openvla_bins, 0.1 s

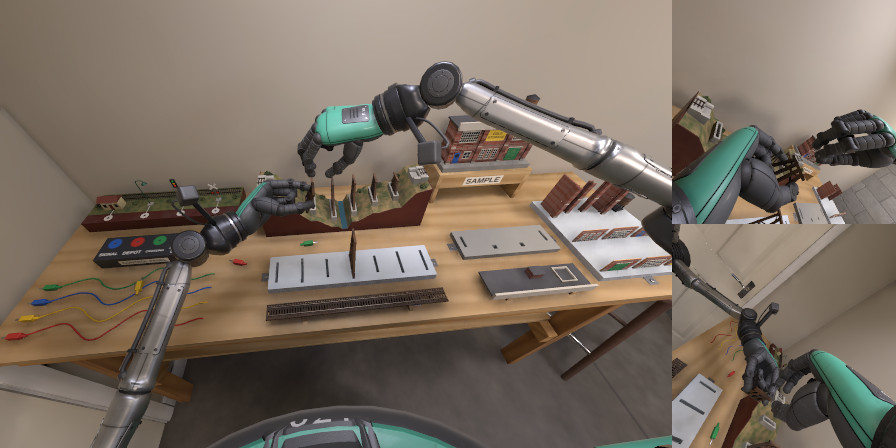R -26 -98 457, -35 45 82, -94 -17 -30, 17, tips 15 31 124, 24 64 125, 6 63 125, -10 40 66, -21 39 59. L -57 -55 497, 99 -6 10, 11 73 -67, 19, tips 15 -23 124, 15 -69 125, 7 -44 65, -10 -42 58, -22 -40 53. Base. Head -6 46. Camera 1438, 0 -68 -73

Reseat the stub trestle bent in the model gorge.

128 128 128 128 128 128 46 128 128 128 128 128 128 128 128 128 128 128 128 128 128 128 128 128 128 128 128 128 12 128 128 128 128 128 128 128 128 128 128 128 128 128 128 128 128 128 128 128 128
